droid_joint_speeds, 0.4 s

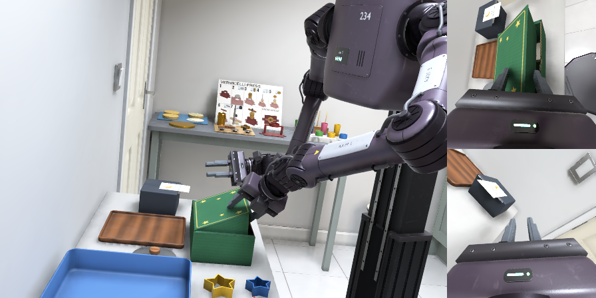R joints -40 43 -30 75 66 25 15, 284 -453 109, 99 -13 -9, -1 -63 77, 24. L joints 46 37 -103 106 -10 -22 5, 329 -69 119, 20 -68 -71, -83 26 -49, 53. Torso joints 925. Base. Camera 816 956 547, -37 -90 -23, -93 35 12

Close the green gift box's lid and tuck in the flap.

[0.16, 0.10, -0.17, -0.09, -0.06, -0.02, -0.61, 0.78, -0.02, 0.01, -0.02, -0.01, 0.06, 0.02, -0.05, 0.53, 0.000, 0.000, 0.000, 0.000]
